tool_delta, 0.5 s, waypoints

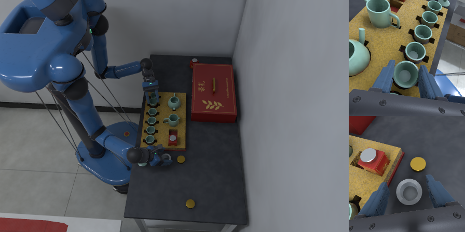R -53 1247 598, 62 71 33, 47 0 -88, 74. L -137 1239 962, 17 71 -69, -97 0 -23, 47. Base. Camera 1313, 0 82 57, 100 1 0

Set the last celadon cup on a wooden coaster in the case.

R498500502 L494500508500500500490 B500500500
